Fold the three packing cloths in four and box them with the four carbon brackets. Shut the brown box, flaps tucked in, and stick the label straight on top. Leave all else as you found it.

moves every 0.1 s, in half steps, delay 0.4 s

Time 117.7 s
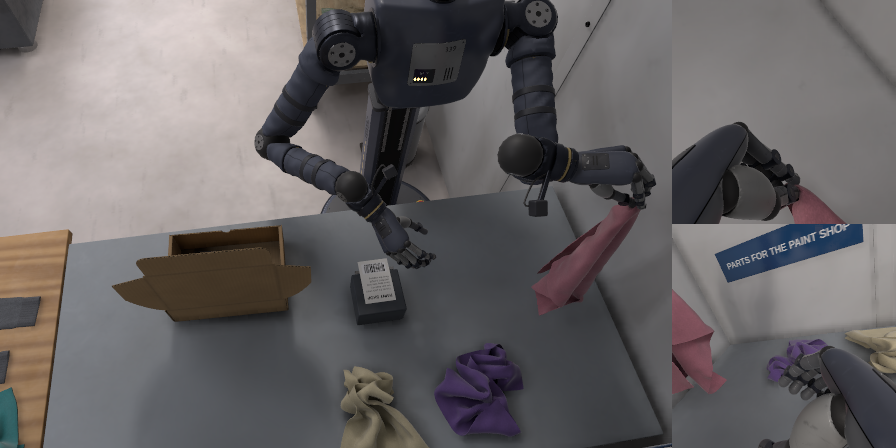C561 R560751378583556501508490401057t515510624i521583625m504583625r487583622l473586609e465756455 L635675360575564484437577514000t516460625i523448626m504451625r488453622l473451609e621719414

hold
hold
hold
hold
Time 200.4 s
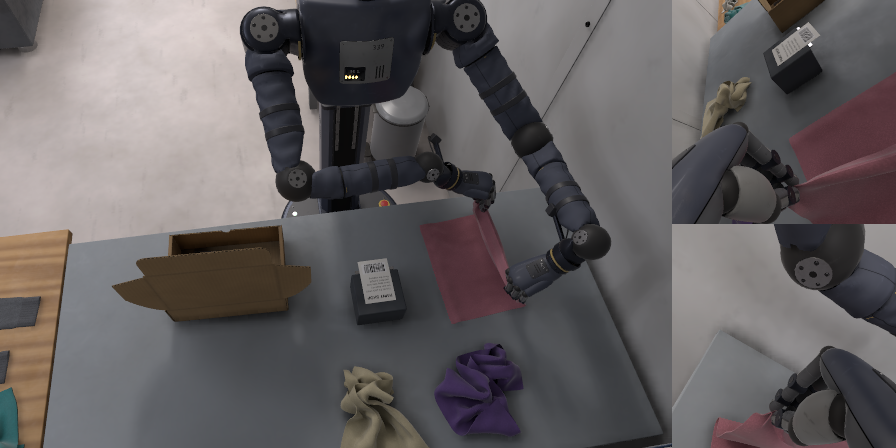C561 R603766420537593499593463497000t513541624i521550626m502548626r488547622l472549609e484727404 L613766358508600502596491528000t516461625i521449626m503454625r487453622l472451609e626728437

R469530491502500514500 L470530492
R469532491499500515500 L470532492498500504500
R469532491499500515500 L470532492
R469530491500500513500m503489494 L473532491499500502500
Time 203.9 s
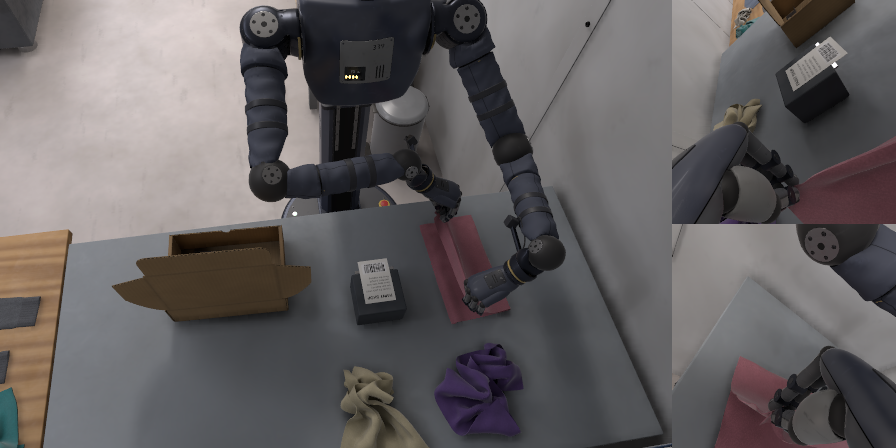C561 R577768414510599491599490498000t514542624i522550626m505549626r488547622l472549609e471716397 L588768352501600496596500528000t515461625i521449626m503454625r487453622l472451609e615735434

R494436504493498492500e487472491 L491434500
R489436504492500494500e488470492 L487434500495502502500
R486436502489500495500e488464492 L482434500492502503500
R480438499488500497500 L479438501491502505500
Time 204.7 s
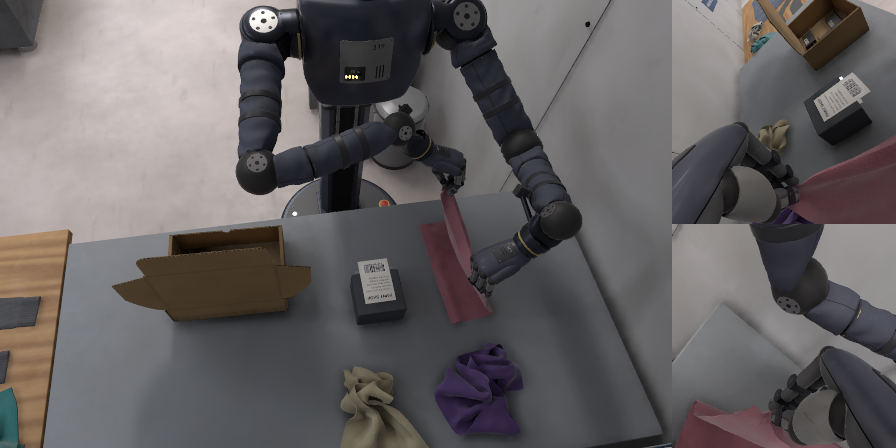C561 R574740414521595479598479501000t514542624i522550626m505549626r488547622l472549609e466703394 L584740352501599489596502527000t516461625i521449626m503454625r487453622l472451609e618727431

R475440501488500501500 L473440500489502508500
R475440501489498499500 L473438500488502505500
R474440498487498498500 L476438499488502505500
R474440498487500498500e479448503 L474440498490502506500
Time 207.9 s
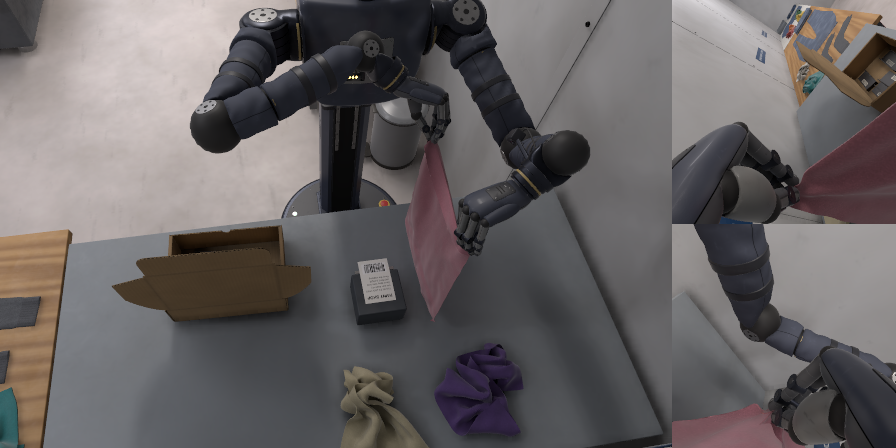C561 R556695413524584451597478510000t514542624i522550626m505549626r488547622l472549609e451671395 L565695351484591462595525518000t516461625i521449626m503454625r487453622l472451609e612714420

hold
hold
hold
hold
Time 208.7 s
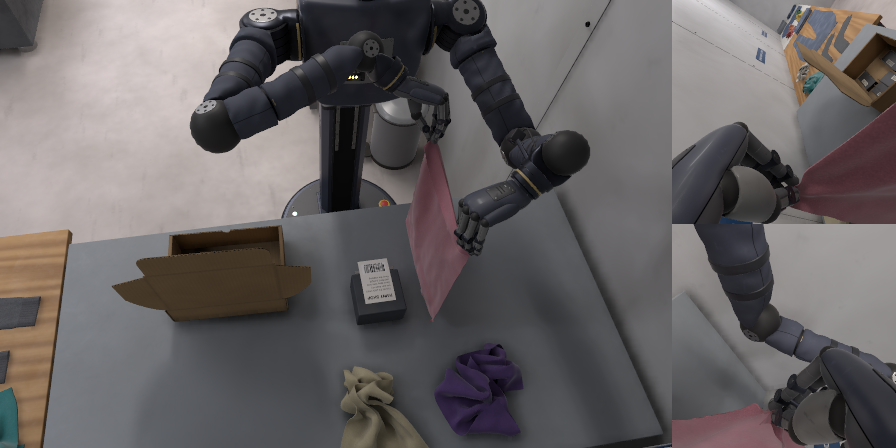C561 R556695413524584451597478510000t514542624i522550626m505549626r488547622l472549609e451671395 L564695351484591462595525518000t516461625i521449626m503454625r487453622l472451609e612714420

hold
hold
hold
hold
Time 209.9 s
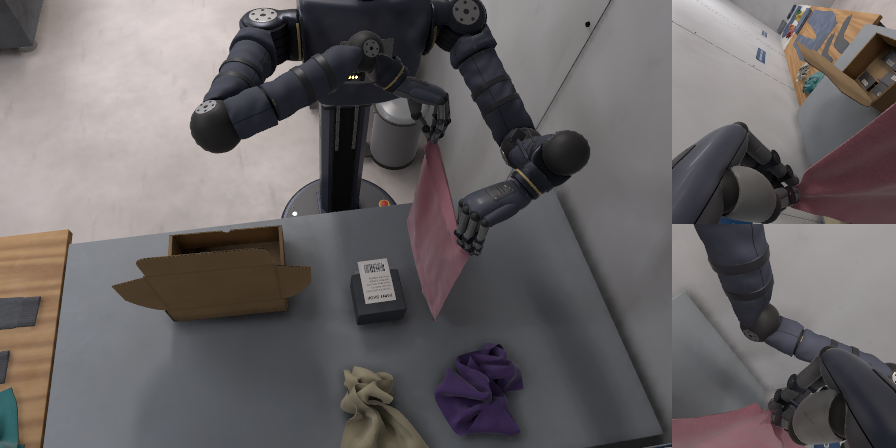C561 R556695413524584451597478510000t514542624i522550626m505549626r488547622l472549609e451671395 L564695351484591462595525518000t516461625i521449626m503454625r487453622l472451609e612714420

hold
hold
hold
hold
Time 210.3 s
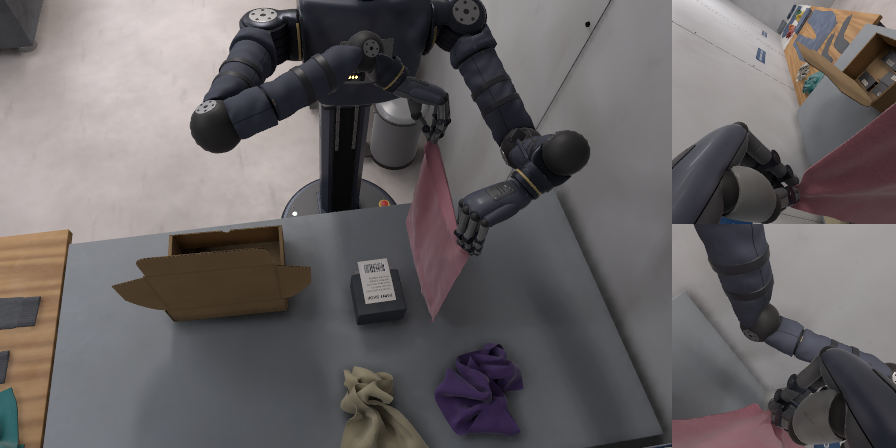C561 R556695413524584451597478510000t514542624i522550626m505549626r488547622l472549609e451671395 L564695351484591462595525518000t516461625i521449626m503454625r487453622l472451609e612714420

R500502500 L500500500
R500510500 L500510500
R500522500 L500522500
R500528500 L500528500
R506528501 L508528502
R543520508505496494500 L545522509504498495500
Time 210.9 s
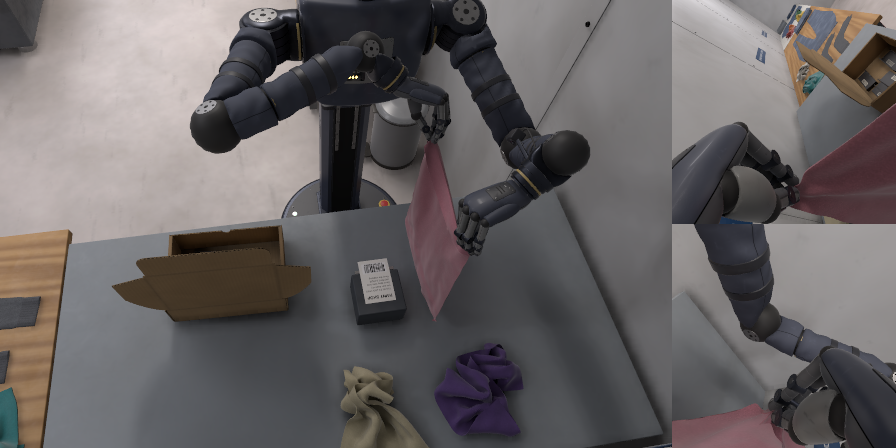C561 R556695413524584451597478510000t514542624i522550626m505549626r488547622l472549609e451671395 L564695351484591462595525518000t516461625i521449626m503454625r487453622l472451609e612714420

R583514516510494489500 L584514514511496492500
R608516520513494486500 L608514520512496490500
R611520519513494486500e585534495 L611520519512496490500
R599528517511494486500 L599526517512496490500
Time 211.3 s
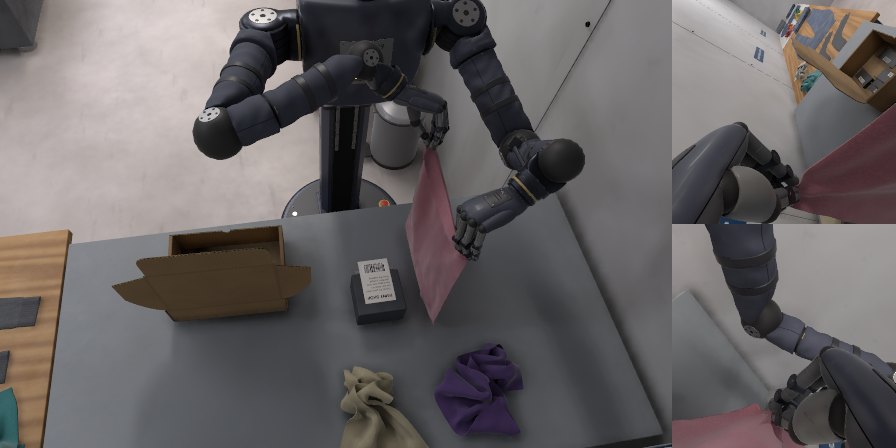C561 R557700413525584451597477510000t514542624i522550626m505549626r488547622l472549609e452674394 L566700351484591462595524518000t516461625i521449626m503454625r487453622l472451609e612718422

R579532516509494487500 L577530515511498492500
R555530511507496490500 L555530511508500493500e538492527
R537526507505498494500 L537526507504498495500e533492523
R521516503503498495500 L522514504504498497500e516498512
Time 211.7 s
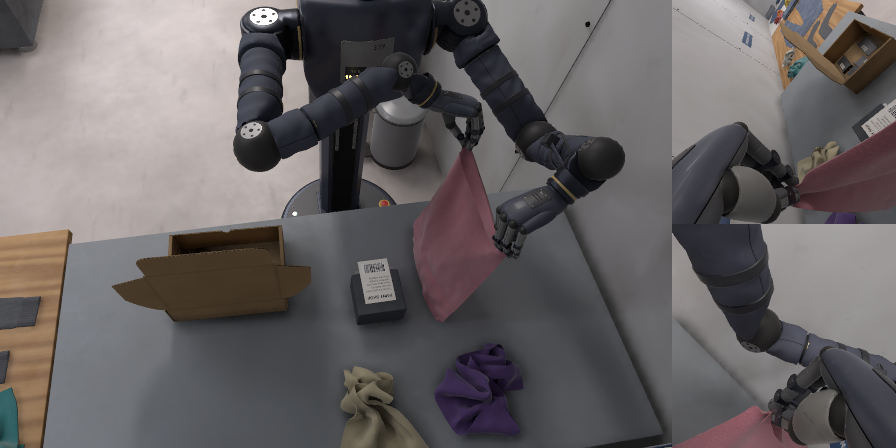C561 R579704417534585461594467512000t514542624i522550626m505549626r488547622l472549609e468681392 L588704355492595469596516523000t516461625i521449626m503454625r487453622l472451609e622716427

hold
hold
hold
hold
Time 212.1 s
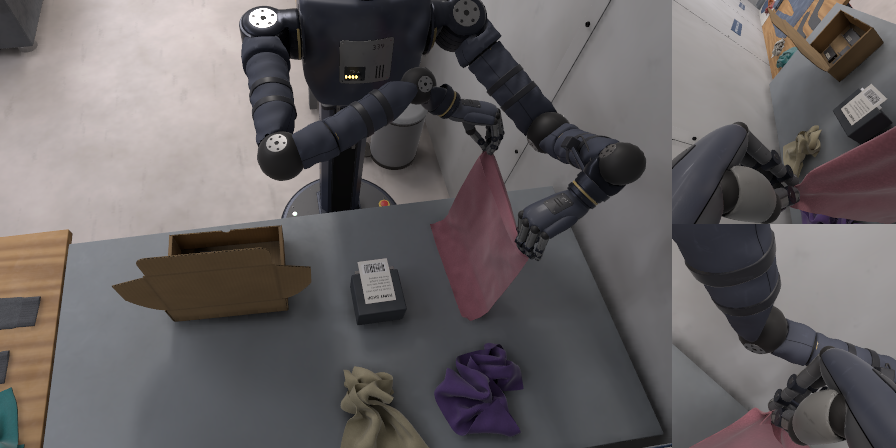C561 R591711419540585466592462512000t514542624i522550626m505549626r488547622l472549609e479689393 L600711357496596474596510525000t516461625i521449626m503454625r487453622l472451609e629715432

hold
hold
hold
hold
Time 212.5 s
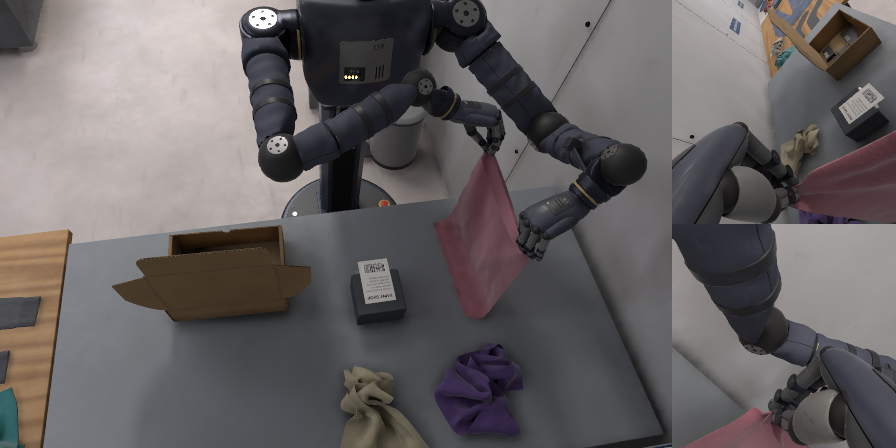C561 R591711419541584466591460513000t514542624i522550626m505549626r488547622l472549609e479691393 L600711357497597474596510525000t516461625i521449626m503454625r487453622l472451609e630715432

hold
hold
hold
hold
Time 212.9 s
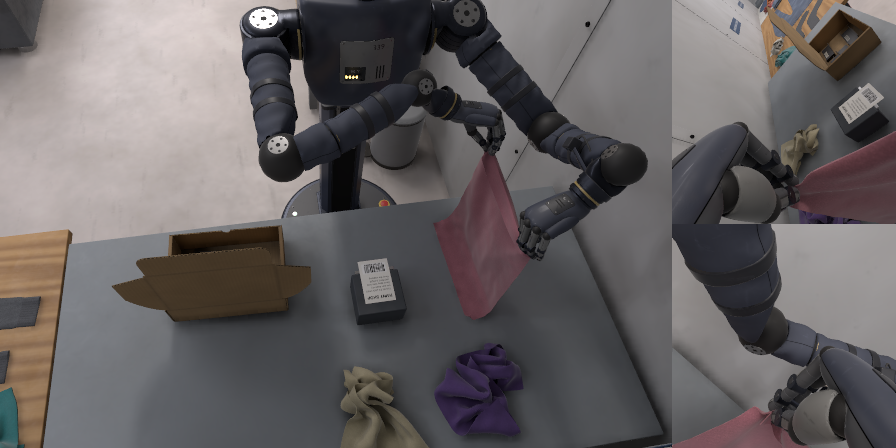C561 R591711419541584466591461513000t514542624i522550626m505549626r488547622l472549609e479691393 L600711357497597474596510525000t516461625i521449626m503454625r487453622l472451609e630715432

hold
hold
hold
hold
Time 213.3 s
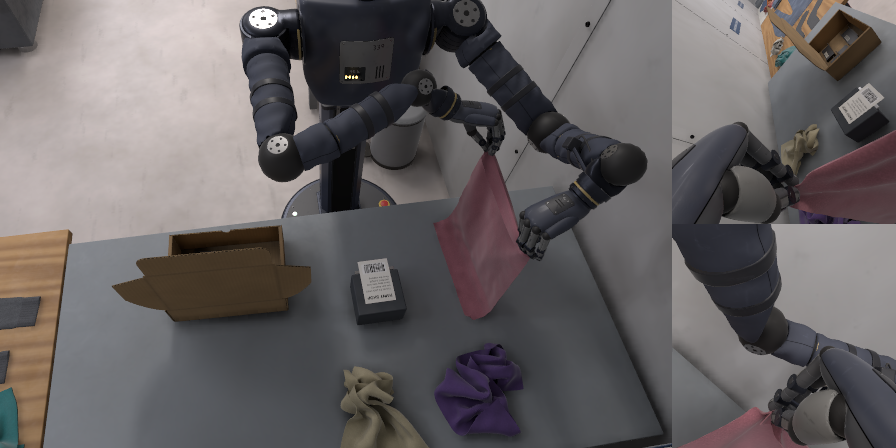C561 R591711419541584466591460513000t514542624i522550626m505549626r488547622l472549609e479691393 L600711357497597474596510525000t516461625i521449626m503454625r487453622l472451609e630715432

hold
hold
hold
R505506503501500498500 L505506503
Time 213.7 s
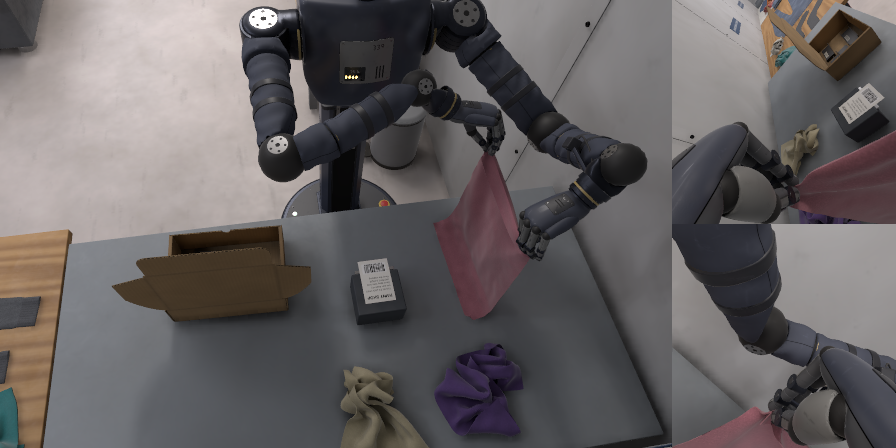C561 R591711419541584466591460513000t514542624i522550626m505549626r488547622l472549609e479691393 L600711357497597474596510525000t516461625i521449626m503454625r487453622l472451609e630715432

R513514502504500497500 L513514502503500499500
R521524503507500495500 L522522504506500496500
R528530502508500493500 L530530503507500495500
R534538503509498491500 L534538503509498495500
R538542505512498490500e519544511 L538542505509498495500
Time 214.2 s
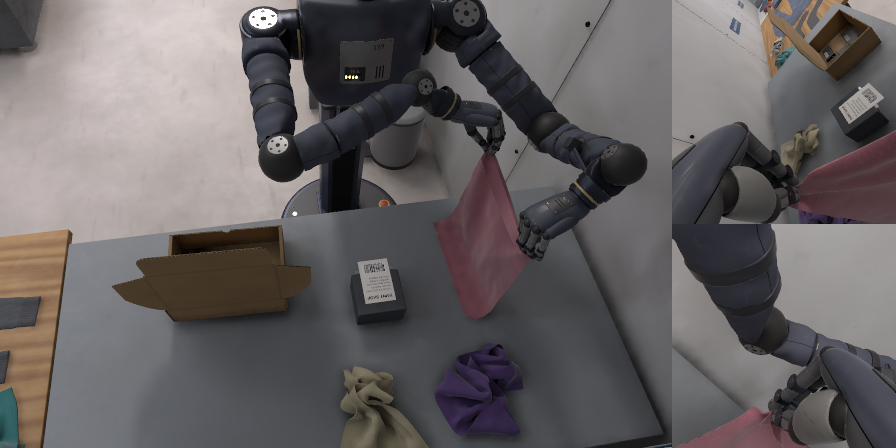C561 R591711419542584466591460512000t514542624i522550626m505549626r488547622l472549609e480691393 L600711357497597474596510525000t516461625i521449626m503454625r487453622l472451609e630715433

R539544506512498490500e520528510 L541544507509500495500
R540544504512498490500e517530511 L541542507510500494500
R539544506512498488500e517544515 L539544506510498494500
R538544505512498488500 L540544504510498494500
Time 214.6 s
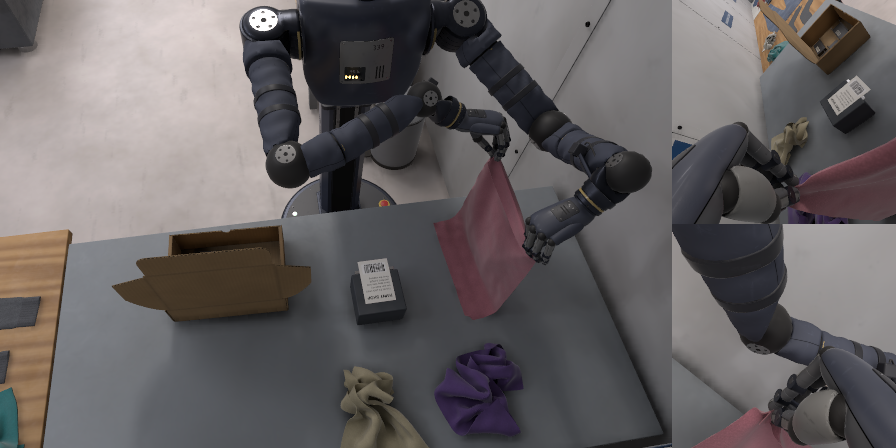C561 R597717420546584471589455511000t514542624i522550626m505549626r488547622l472549609e483699395 L606717358499598479596506526000t516461625i521449626m503454625r487453622l472451609e631716434

R538544505512498490500 L540544504510498494500
R540544504512500490500 L539542506510500494500
R540544504512500488500 L539542506510500494500
R539544506511498487500 L539542506510500494500
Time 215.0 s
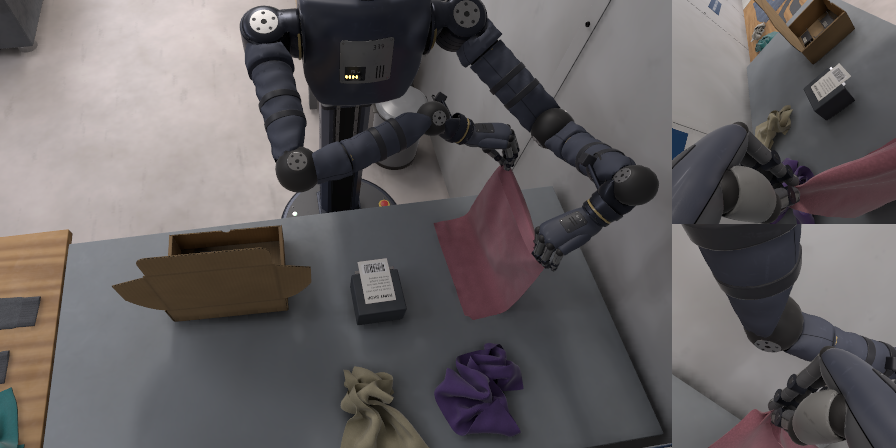C561 R606727422552583480585448507000t514542624i522550626m505549626r488547622l472549609e487707397 L615727360503599486596500527000t516461625i521449626m503454625r487453622l472451609e633716437

R538544505510498489500 L539542506510498494500
R538544505512498490500 L539542506510498494500
R536540504512498490500 L536538504509498495500
R530534503509500491500 L531534504506500496500
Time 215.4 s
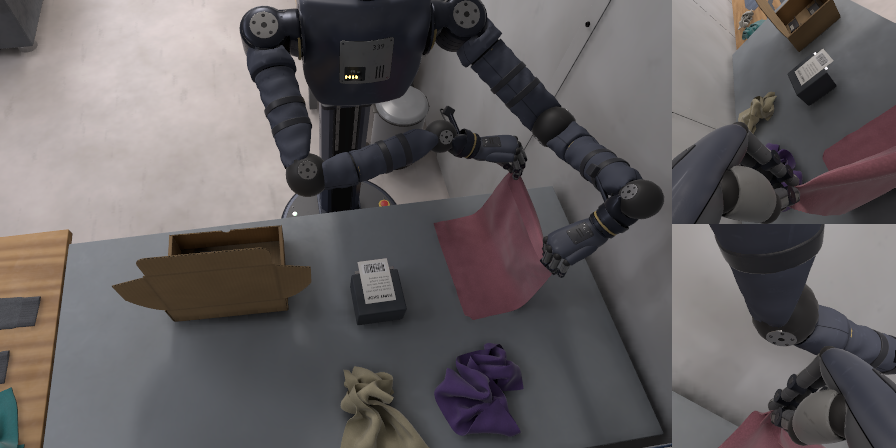C561 R615736423558580487581442503000t514542624i522550626m505549626r488547622l472549609e491718402 L624736361508600494596494527000t516461625i521449626m503454625r487453622l472451609e634716438

R523524502507500495500 L523526502504500495500
R514516503504500495500 L516516503504500497500
R506508501 L506506501
L500502500501500498500
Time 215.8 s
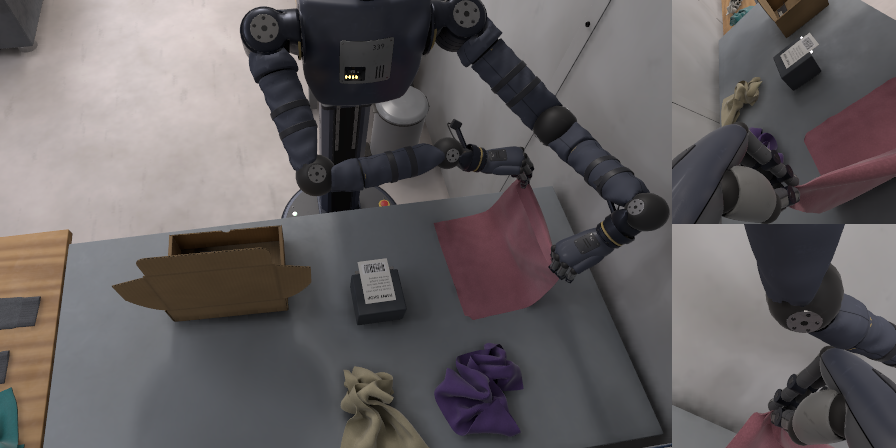C561 R623746424564577495577436500000t514542624i522550626m505549626r488547622l472549609e496728409 L633745362511599501595489528000t516461625i521449626m503454625r487453622l472451609e635716438

R500500500
hold
hold
hold
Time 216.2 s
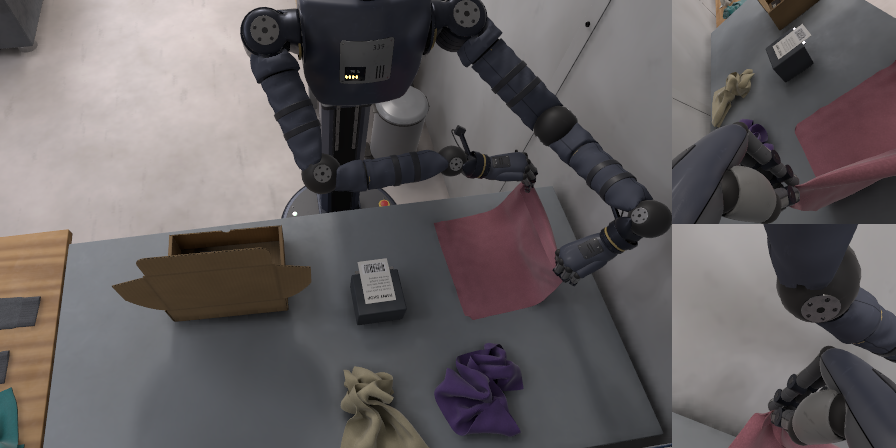C561 R627749425567575497575433497000t514542624i522550626m505549626r488547622l472549609e498732413 L636749363513599504595487527000t516461625i521449626m503454625r487453622l472451609e634715437

hold
R494502499501500503500 L496502500
R488506497502500505500 L490506497499500502500
R480512495501500507500 L482512496
R476516495499500511500 L476518495499500502500
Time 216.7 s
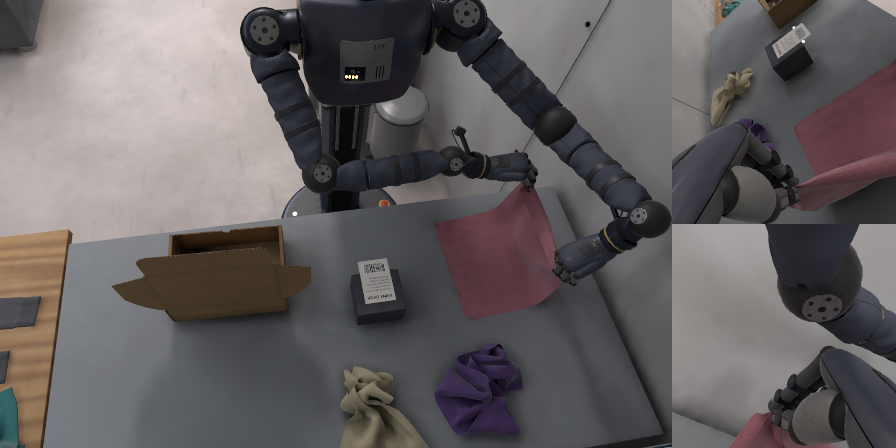C561 R627750424567574497574433497000t514542624i522550626m505549626r488547622l472549609e498732413 L636749363514599504595486527000t516461625i521449626m503454625r487453622l472451609e634715437

R470520494500500513500 L471522495499500502500
R468522493501500516500 L468524493
R466522492501500516500 L468524493498500504500
R465524490501500516500 L468526493
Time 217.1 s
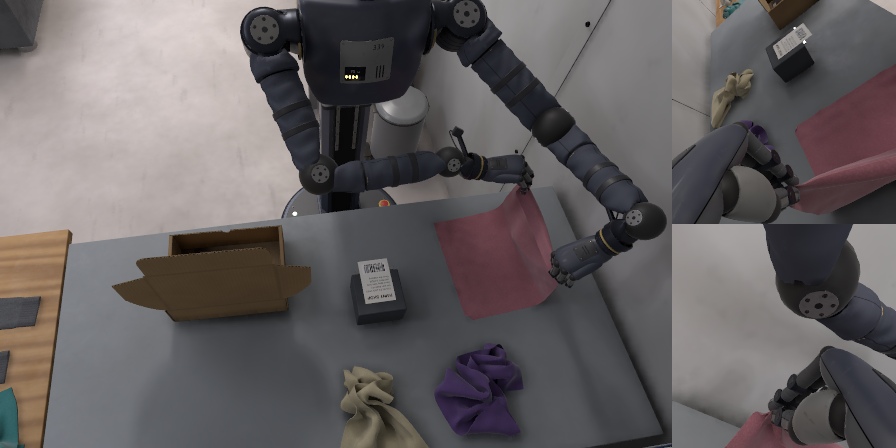C561 R624752424563577498577437497000t514542624i522550626m505549626r488547622l472549609e497731412 L634751362513599503595487527000t516461625i521449626m503454625r487453622l472451609e634716437

R466524492501500516500e483486485 L468526493498500504500
R466524492501500516500e482496491 L466526492
R466522492501500516500e480502495 L468524493500500504500
R466524492501500516500e482504496 L466524492
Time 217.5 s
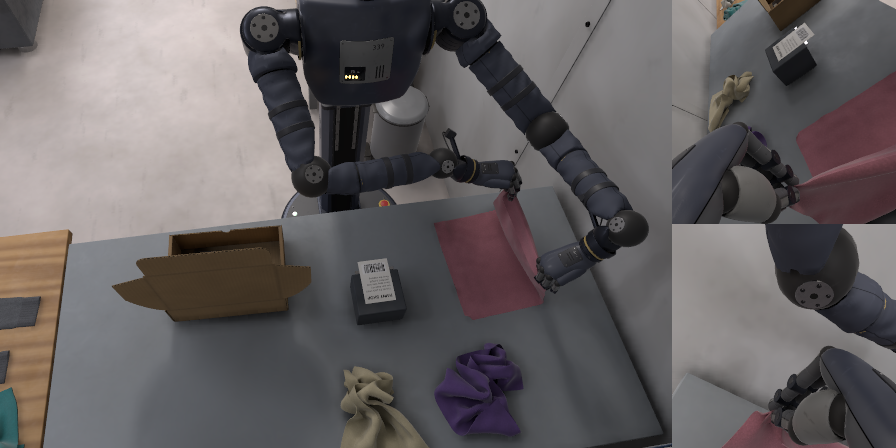C561 R617757422554584498584446497000t514542624i522550626m505549626r488547622l472549609e493726407 L627756361511599503596489527000t516461625i521449626m503454625r487453622l472451609e632720437

R466524492501500516500e483506498 L466526492499500502500
R468524493500500518500e484508501 L468526493499500502500
R466524492501500516500e484510501 L468524493498500504500
R465526494501498516500e484504497 L468526493497500505500
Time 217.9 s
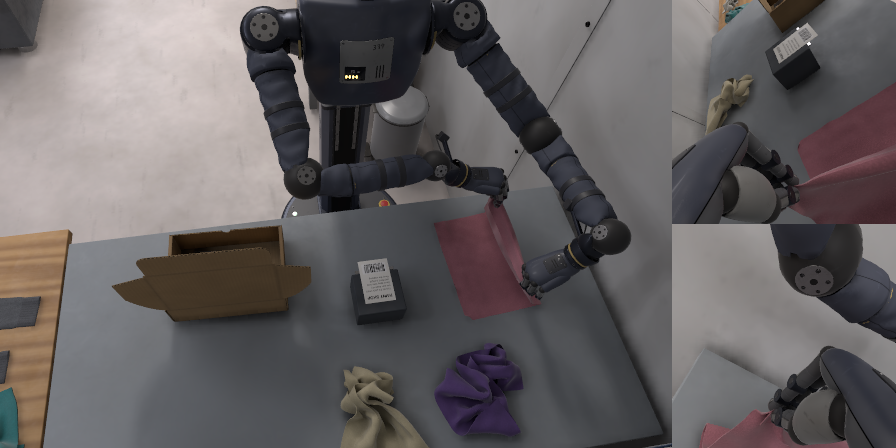C561 R609762420544590498590456496000t514543624i522550626m505549626r488547622l472549609e489725405 L620762359508600502596491527000t516461625i521449626m503454625r487453622l472451609e629724437

R466524492501498516500e484494492 L469524491497500505500
R467524490499500515500e487488489 L469524491499500506500
R467524490500500513500e487488489 L468526493499500506500
R466524492502500514500e487488491 L468526493497500505500
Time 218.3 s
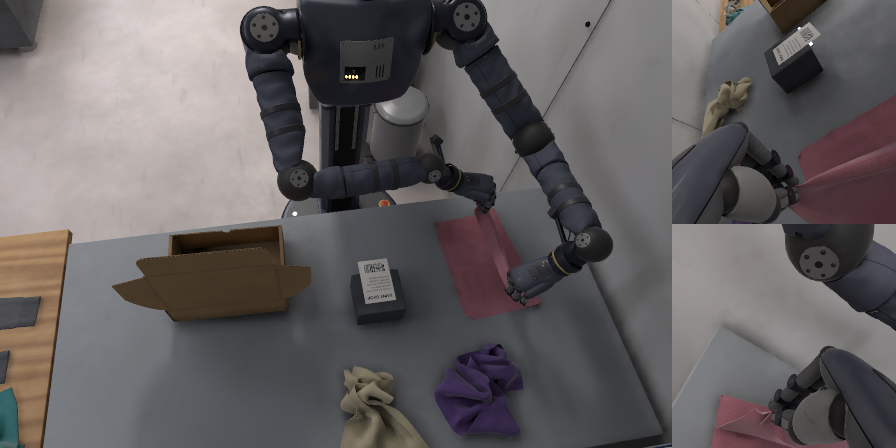C561 R603767419534594499594466496000t514543624i522551626m505549627r488547622l472549609e485727405 L614767358507600502596493527000t516461625i521449626m503454625r487453622l472451609e626727437

R466524492501500516500e488488492 L468526493497500505500
R468526493501500516500e490488493 L468524493497500505500
R468526493501500516500 L468526493497500505500
R467524490499500515500 L469526491497500505500
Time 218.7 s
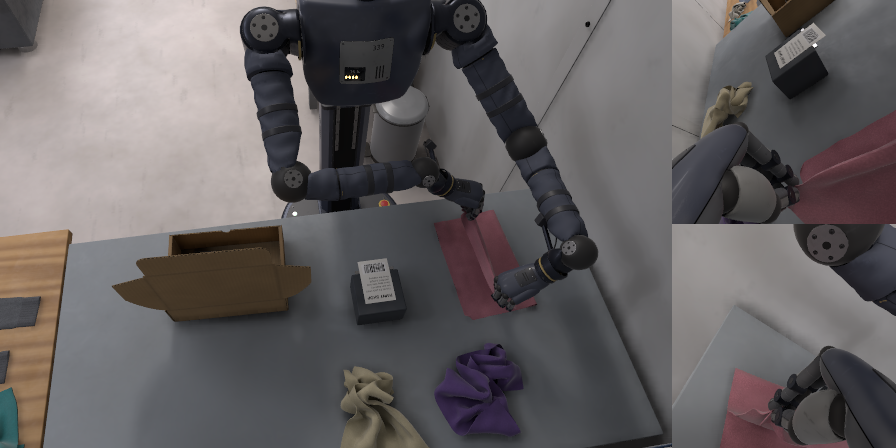C561 R594773417523597499597477497000t514543624i522551626m505549627r488547622l472549609e482725403 L606773356502600501596498527000t516461625i521449626m503454625r487453622l472451609e623730436

R469526491499500515500 L470528492499500506500
R472528493501500516500 L472528493
R484534497500500513500 L484532497499500502500
R496538500500500509500 L494538499
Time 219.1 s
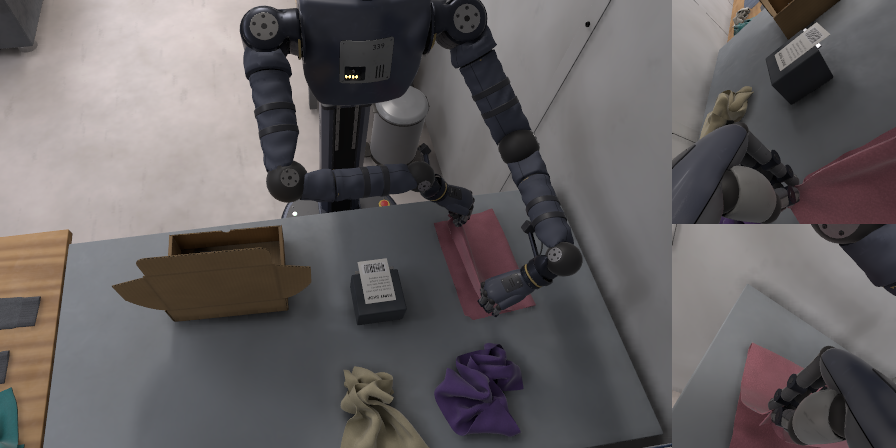C561 R587779415511599500599489496000t514543624i522551626m505550627r488547622l472549609e479723402 L599779354498600499596502527000t516461625i521449626m503454625r487453622l472451609e619733435

R505538503 L506538501499500497500
R511532501501500503500 L511532501501500494500
R511524501 L510524503502500492500
R508516502 L506514501
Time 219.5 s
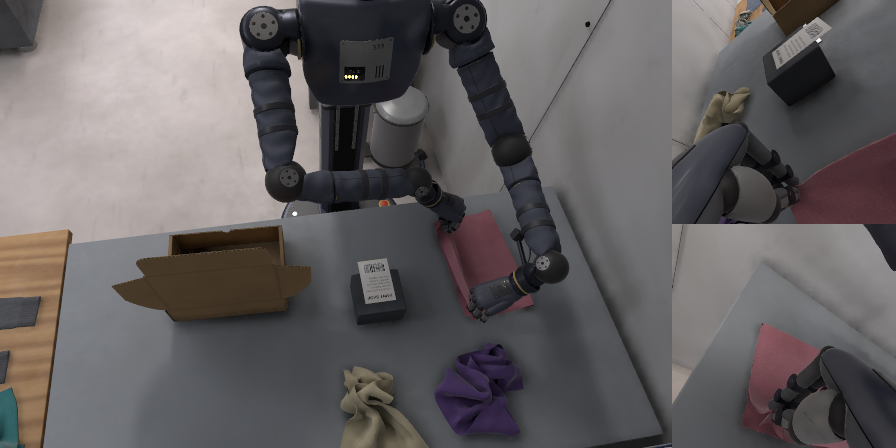C561 R582784414502600500600498496000t514543624i522551626m505550627r488547622l472549609e479722401 L594784353495600499596505527000t516461625i521449626m503454625r487453622l472451609e615735434

L504508502502500496500
R502502501 L500502500
hold
hold
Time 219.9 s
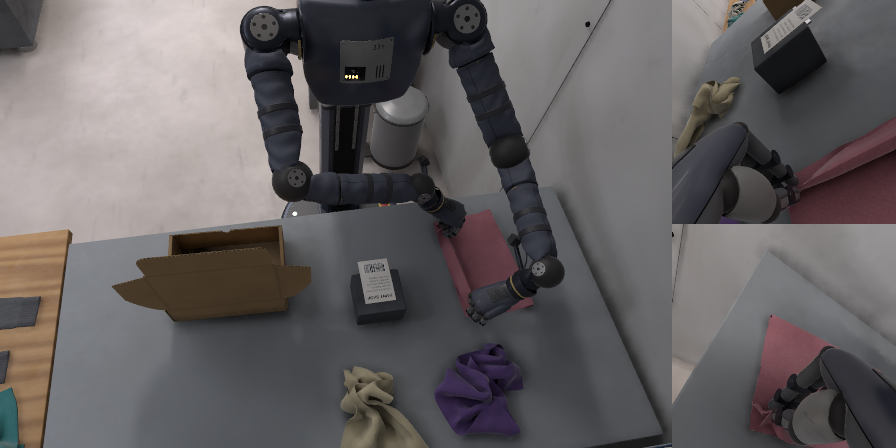C561 R584791414500600501600500497000t514544624i522551626m505550627r488547622l472549609e482725403 L596791353499600499596501527000t516461625i521449626m503454625r487453622l472451609e614735434

Rt505531484i497479490 Lm502509495
Rt504520490i498489495m499496495r499506501l499506501 Lt502476489i499512495m501501498r499494501l499494501
Rt502496499i499507500m498514501r499516501l498516501 Lt500499497i500494499m500485501r499485501l498485501
Rt501479501i499517500m499517499r499523500l500523501 Lt499516500i500483500m501476500r499475501l500479500
Rt501476501i499519499m500520500r500520500l501517500 Lt499520500i499481500m501481500r500482500
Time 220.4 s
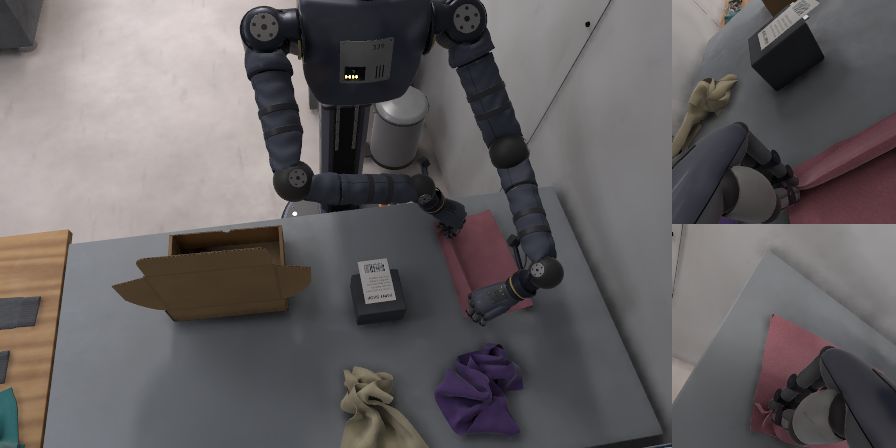C561 R584792414500600501600500497000t514544624i522551626m505550627r488547622l472549609e483726404 L597792353500600500596500527000t516461625i521449626m503454625r487453622l472451609e613735433

Rt500480501i499516499m501512498r501510499 Lt500519501i500483499m501487499r501492498l501492499
Rt500492500i500507499m500506499r501504499l501505499 Lt500507500i500493499m501494500r501496499l501494499
Rt500499500i500501500
Rr500501500
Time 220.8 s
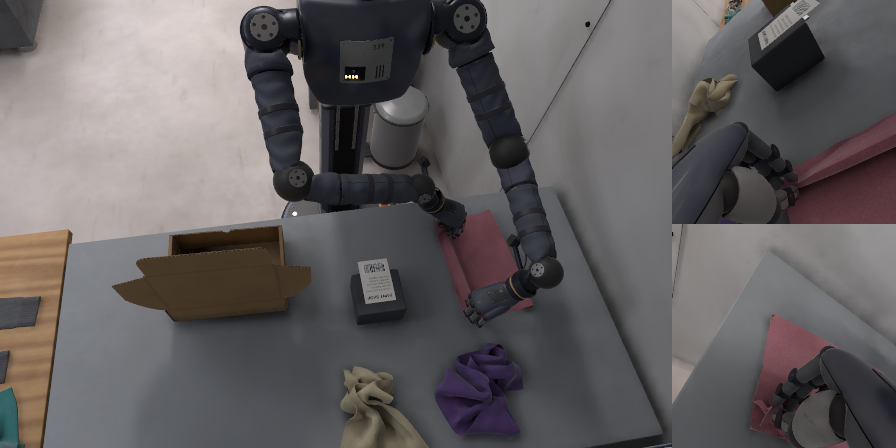C561 R584792414500600500600500497005t515539623i521558626m504561627r487561623l470563611e483726404 L597792353500600500596500527005t515462623i521443625m503441625r486439623l470437610e613735433

hold
hold
hold
hold
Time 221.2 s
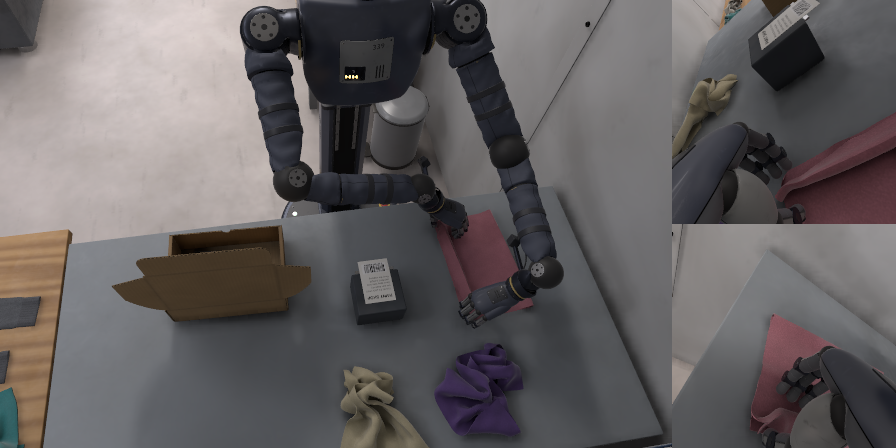C561 R584792414500600500600500496037t515521624i521573625m504572625r487572621l472573610e483726404 L597792353500600500596500527037t515479624i521427625m504429625r487429622l472428609e613735433

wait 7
R500488500498502499500 L500488500500498500500
R498478499498504499500 L501472503
R497466501500506500500 L504454506499496502500
R497460501500508500500e496482489 L505444512499496502500
R497460501500512500500e496482489 L513446524500492500500
R497468501500516500500 L521456539500488500500
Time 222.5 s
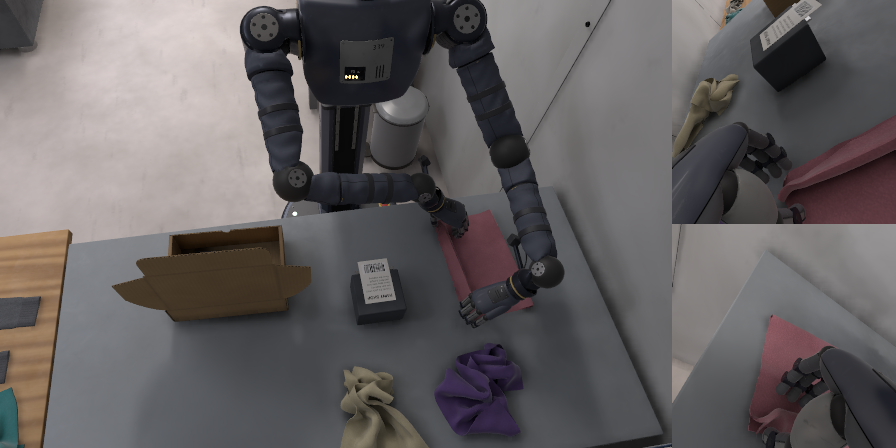C561 R584792414500600500600500496036t515522624i521572625m504572625r487573622l472575610e483726404 L597791353500600500596500528036t515479624i521427625m504428625r487427622l472426609e614735434

R500478500500520500500 L530472553502480501500
R500486500500522500500 L535486561502474501500
R499492502500522500500 L538492568500472500500
R498496499498524499500 L540492573500472500500e550512593
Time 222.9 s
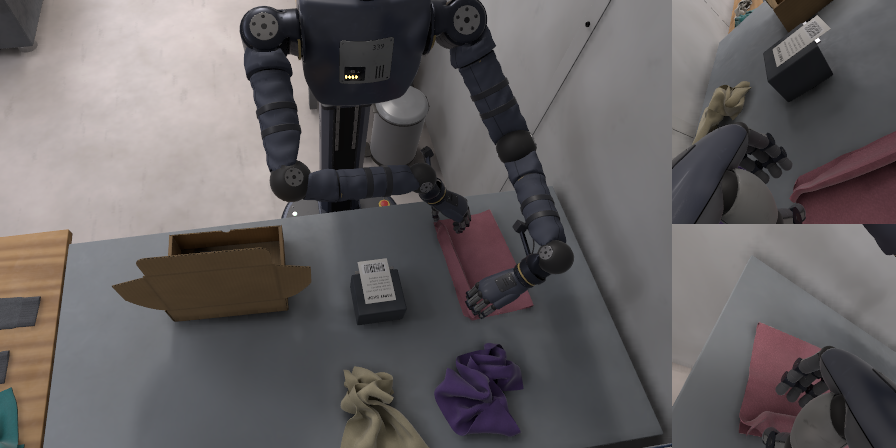C561 R583783414500600500599500488036t515522624i521572625m504572625r487573622l472575610e481723402 L599780357500600499595500533036t515479624i521427625m504428625r487427622l472426609e619736438

R498496499498524499500 L541492576502474501500
R497498501500522500500 L544492575502474501500
R500500500500522500500 L542492574501474503500
R500502500500524500500 L540494573500474500500
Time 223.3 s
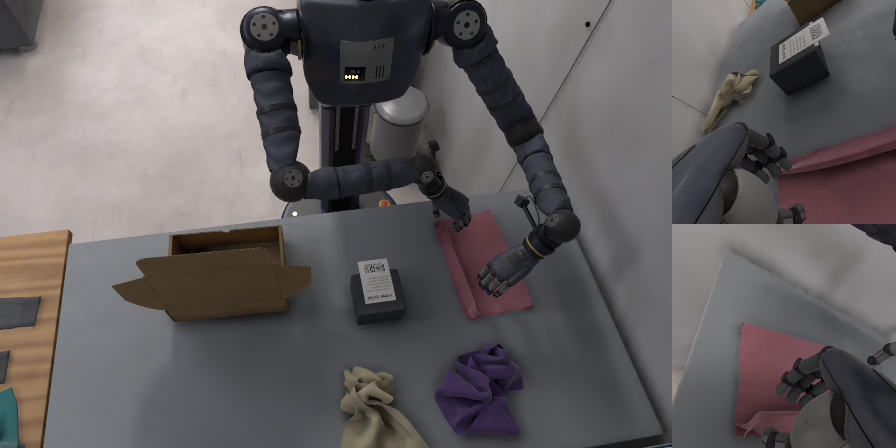C561 R583780414500600500596500472036t515522624i521572625m504572625r487573622l472575610e481724402 L606776370500600499587500550036t515479624i521428625m504428625r487427622l472426609e629741454

R500504500500524500500e509526518 L534498572500472500500
R502506501500522500500e507536526 L526504570500472500500
R502510501500520500500 L511518572502472501500
R503512499500518500500 L500530573502472501500
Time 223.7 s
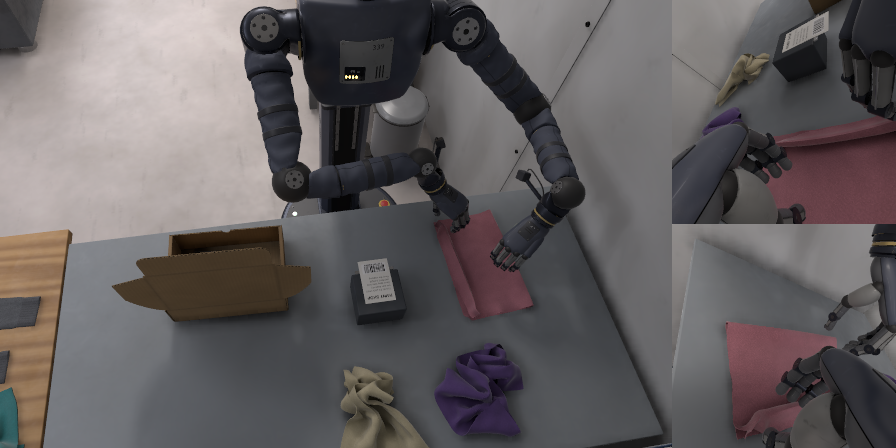C561 R583780414501600500590499456036t515522624i521572625m504572625r487573622l472575610e482727404 L615774386499600500575501566036t515479624i521428625m504428625r487427622l472426609e638741474

R505516498499518502500 L492538572502470501500
R505518498499518502500 L488538570501472498500e469512587
R506518501500516500500 L487534563501474498500
R504516500498514499500 L489530555500476500500
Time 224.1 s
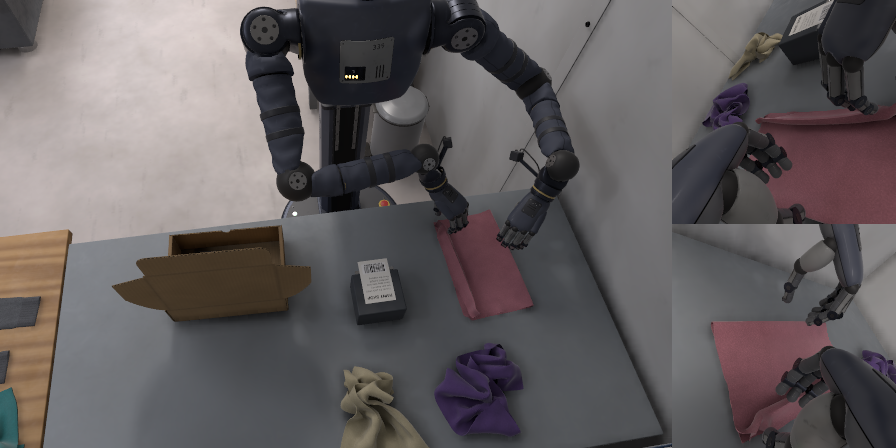C561 R583782414501600500582499442036t515522624i521572625m504572625r487573622l472575610e484733409 L620777401499600500560501580036t515479624i521428625m504428625r487427622l472426609e642738495

R502512501498512499500 L491524540500482500500
R502508501500508500500 L493518528502488501500
R503504499 L497508514
L500502504
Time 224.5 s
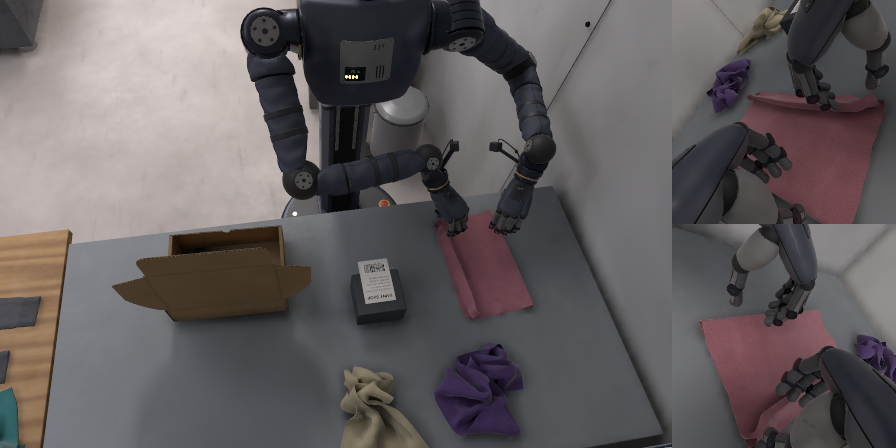C561 R585785414500600500575500433036t515522624i521572625m504572625r487573622l472575610e487736412 L618783414500600500544501590036t515479624i521428625m504428625r487427622l472426609e636740513

hold
hold
R498510499 L498508499
R498518499 L497518501501500498500
